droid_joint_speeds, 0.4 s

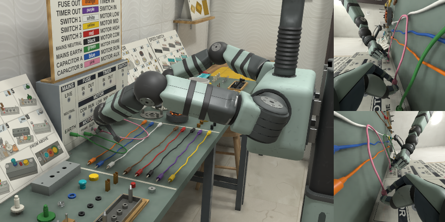R joints 108 28 36 69 -19 -25 -108, 674 -119 37, 58 20 -79, 1 97 25, 1, tips 13 30 105, 13 49 106, 6 38 53, -9 36 48. L joints 108 19 37 73 -18 -11 -106, 671 28 37, 63 -19 -75, 0 97 -25, 2, tips 13 -29 104, 14 -49 106, 5 -38 54, -9 -36 48. Torso joints 659. Base. Camera -43 1190 566, 34 -88 -32, -93 -37 3

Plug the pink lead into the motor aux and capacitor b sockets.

[-0.03, -0.02, 0.01, -0.07, -0.01, -0.04, 0.02, 1.00, 0.003, 0.020, -0.011, 0.004, -0.018, -0.012, 0.000, 0.000, 0.000, 0.000, 0.000, 0.000, -0.02, -0.02, 0.01, -0.06, 0.00, -0.02, 0.01, 1.00, 0.001, -0.019, -0.011, 0.004, 0.021, -0.012, 0.000, 0.000, -0.003, 0.000, -0.001, -0.003, 0.000, 0.000, 0.000, 0.000]
